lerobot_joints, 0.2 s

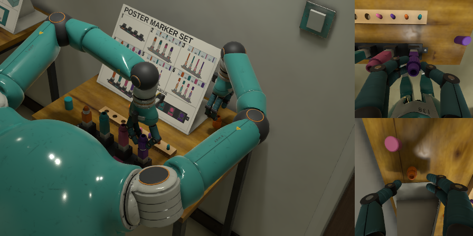R joints 109 45 -66 58 88 -90 -133, 664 -153 75, 2 7 -100, -98 17 -1, 52, tips 0 -35 145, 12 34 146, -12 34 147. L joints 126 37 -77 113 -80 87 1, 370 -40 124, 0 0 -100, -21 -98 0, 21, tips 0 20 145, 12 -18 146, -12 -17 147. Torso joints 358. Base. Camera -436 -502 1069, 67 30 -67, 47 -88 7
{"right_j1.pos": 108.9, "right_j2.pos": 45.2, "right_j3.pos": -66.3, "right_j4.pos": 58.4, "right_j5.pos": 87.8, "right_j6.pos": -89.7, "right_j7.pos": -133.1, "right_grip.pos": 41, "right_thumb_x.pos": 0.0, "right_thumb_y.pos": -34.9, "right_thumb_z.pos": 145.4, "right_index_x.pos": 11.5, "right_index_y.pos": 34.0, "right_index_z.pos": 146.5, "right_middle_x.pos": -11.5, "right_middle_y.pos": 34.0, "right_middle_z.pos": 146.8, "left_j1.pos": 125.7, "left_j2.pos": 37.1, "left_j3.pos": -76.7, "left_j4.pos": 113.1, "left_j5.pos": -80.1, "left_j6.pos": 86.7, "left_j7.pos": 1.5, "left_grip.pos": 16, "left_thumb_x.pos": 0.0, "left_thumb_y.pos": 20.4, "left_thumb_z.pos": 145.1, "left_index_x.pos": 11.5, "left_index_y.pos": -17.5, "left_index_z.pos": 146.3, "left_middle_x.pos": -11.5, "left_middle_y.pos": -17.0, "left_middle_z.pos": 146.7, "t1.pos": 357.7, "forward.pos": 0.0, "left.pos": 0.0, "turn_left.pos": 0.0}

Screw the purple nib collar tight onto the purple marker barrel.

{"right_j1.pos": 108.9, "right_j2.pos": 45.2, "right_j3.pos": -66.3, "right_j4.pos": 58.4, "right_j5.pos": 87.8, "right_j6.pos": -89.8, "right_j7.pos": -133.1, "right_grip.pos": 41, "right_thumb_x.pos": 0.0, "right_thumb_y.pos": -35.5, "right_thumb_z.pos": 145.1, "right_index_x.pos": 11.5, "right_index_y.pos": 34.4, "right_index_z.pos": 146.1, "right_middle_x.pos": -11.5, "right_middle_y.pos": 34.2, "right_middle_z.pos": 146.1, "left_j1.pos": 124.3, "left_j2.pos": 36.9, "left_j3.pos": -75.2, "left_j4.pos": 113.5, "left_j5.pos": -81.4, "left_j6.pos": 87.9, "left_j7.pos": -19.5, "left_grip.pos": 5, "left_thumb_x.pos": 0.0, "left_thumb_y.pos": 7.7, "left_thumb_z.pos": 140.2, "left_index_x.pos": 11.5, "left_index_y.pos": -8.6, "left_index_z.pos": 143.4, "left_middle_x.pos": -11.5, "left_middle_y.pos": -6.2, "left_middle_z.pos": 142.9, "t1.pos": 357.6, "forward.pos": -0.2, "left.pos": -0.2, "turn_left.pos": 0.0}
